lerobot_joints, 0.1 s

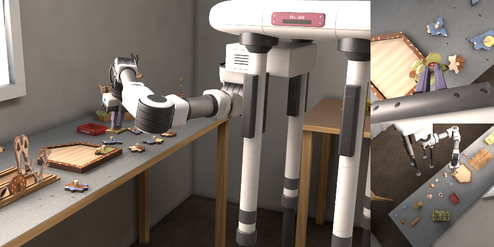R joints -86 90 76 127 88 81 -20, 658 116 956, 33 -15 -93, -38 -93 1, 10. Torso joints 601. Base. Camera -463 1308 1385, 55 -79 -25, -82 -57 1
{"j1.pos": -86.2, "j2.pos": 90.2, "j3.pos": 76.2, "j4.pos": 127.1, "j5.pos": 87.9, "j6.pos": 80.7, "j7.pos": -19.8, "grip.pos": 9, "t1.pos": 600.9, "forward.pos": 0.0, "left.pos": 0.0, "turn_left.pos": 0.0}

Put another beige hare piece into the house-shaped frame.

{"j1.pos": -91.8, "j2.pos": 88.5, "j3.pos": 76.7, "j4.pos": 122.9, "j5.pos": 87.5, "j6.pos": 80.9, "j7.pos": -9.9, "grip.pos": 0, "t1.pos": 601.0, "forward.pos": 0.0, "left.pos": 0.0, "turn_left.pos": 0.0}
